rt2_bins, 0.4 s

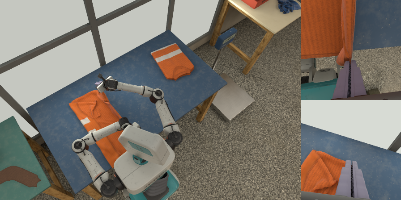R 732 -89 238, 71 16 -69, 21 -98 -1, 2. L 235 -99 96, -30 -20 -93, 15 -98 16, 2. Base. Camera -229 217 1684, 37 -32 -87, -62 -79 3

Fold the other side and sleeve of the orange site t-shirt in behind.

0 129 153 121 127 127 133 255 128 137 125 127 125 123 252 128 128 128
